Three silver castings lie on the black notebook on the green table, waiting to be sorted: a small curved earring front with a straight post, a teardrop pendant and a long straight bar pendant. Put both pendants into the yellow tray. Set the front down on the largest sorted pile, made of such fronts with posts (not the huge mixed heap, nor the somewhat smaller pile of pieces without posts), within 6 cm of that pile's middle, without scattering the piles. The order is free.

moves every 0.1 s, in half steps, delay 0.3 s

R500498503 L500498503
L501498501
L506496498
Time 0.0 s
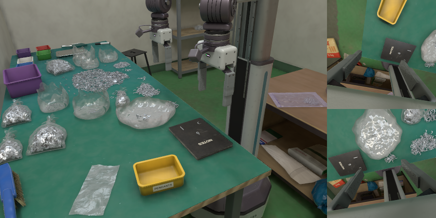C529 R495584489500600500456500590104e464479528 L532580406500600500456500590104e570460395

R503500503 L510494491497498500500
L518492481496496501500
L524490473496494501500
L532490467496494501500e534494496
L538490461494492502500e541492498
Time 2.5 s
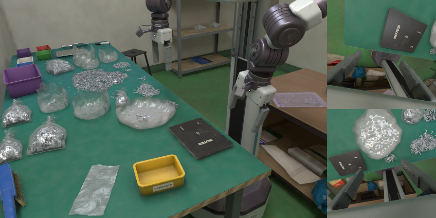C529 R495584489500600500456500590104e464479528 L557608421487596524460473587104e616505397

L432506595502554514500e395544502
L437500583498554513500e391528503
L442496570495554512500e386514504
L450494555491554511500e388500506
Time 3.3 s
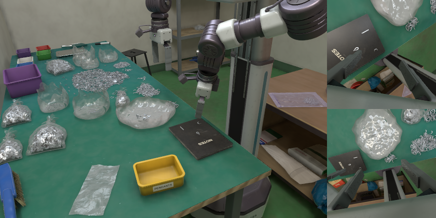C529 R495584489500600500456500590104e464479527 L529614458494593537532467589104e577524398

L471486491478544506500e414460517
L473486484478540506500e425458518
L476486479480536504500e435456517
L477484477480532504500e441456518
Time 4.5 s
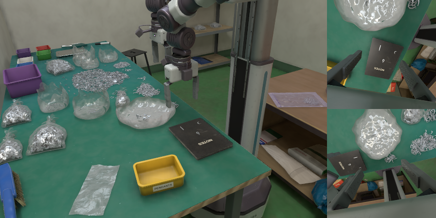C529 R495584489500600500456500590104e464479527 L512607451500600502589499546104e537503406

hold
hold
hold
L501496504
L502496506
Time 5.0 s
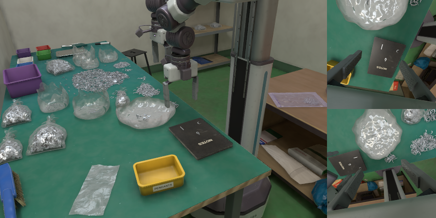C529 R495584489500600500456500590104e464479527 L512607450500600500590500544104e536501406

L501496504
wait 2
L501502501500500500460
L503526503500500500460
L503554503499500499460
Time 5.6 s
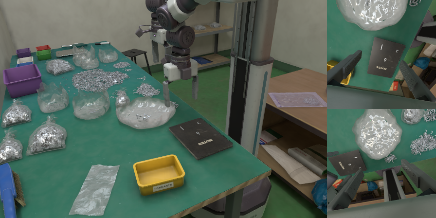C529 R495584489500600500456500590104e464479527 L512606451500600500590500544104e536501406

L501578504499500499460
L500584503499500501460
L501576501499500501460
L501556501499500501460
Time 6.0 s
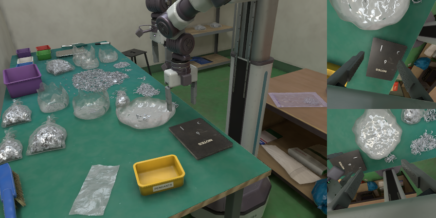C529 R495584489500600500456500590104e464479527 L512614451501600500590499544085e536505407

L500530503501500501460
L501510501501500501461
hold
hold
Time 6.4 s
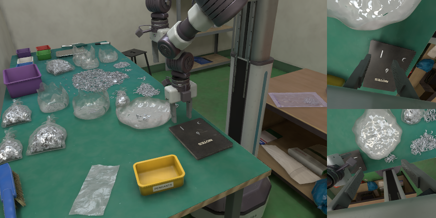C529 R495584489500600500456500590104e464479527 L512628451501600499590500544050e536516411

hold
hold
L501516504e491508511
L501536504
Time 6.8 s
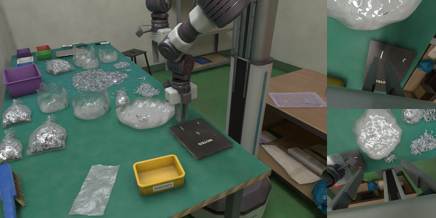C529 R495584489500600500456500590104e464479527 L512629451500600500590500544015e537517411

L503546503
L503542503
L503530503
L500520503
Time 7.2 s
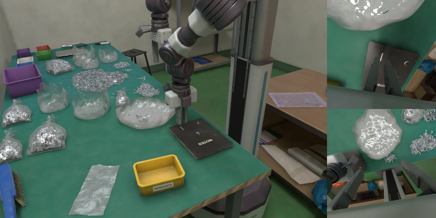C529 R495584489500600500456500590104e464479527 L512634451500600500590500544015e536519412

L501510501
hold
hold
L501504501499500499500
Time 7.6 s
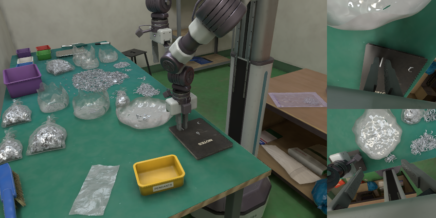C529 R495584489500600500456500590104e464479527 L512639451500600500590500544015e536524414

hold
hold
L501504501500500500493
L501504501500500500493
